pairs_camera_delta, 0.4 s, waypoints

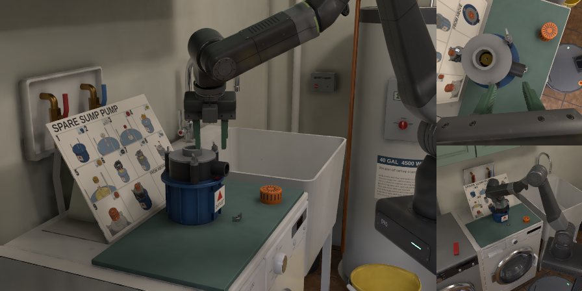R -17 -6 1199, 1 84 54, 100 0 -2, 47. Camera 530, -1 -96 -27

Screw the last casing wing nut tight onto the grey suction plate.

position x=+45 y=+51 z=+22 rotation rx=+8.8 ry=-27.8 rz=-5.8
